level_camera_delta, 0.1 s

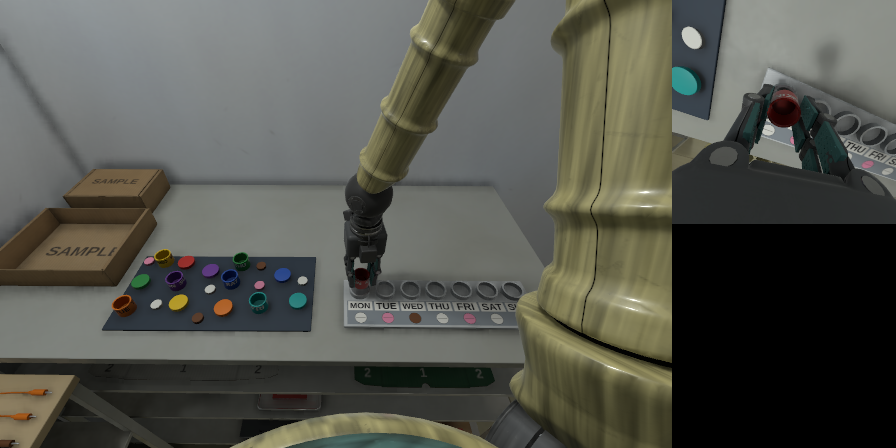R 59 562 447, 0 100 0, 99 0 11, 36. Base. Head -24 42. Camera 639, 0 67 74, 100 0 0

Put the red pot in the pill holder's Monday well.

R503509498500501500490 B500500500 E501500
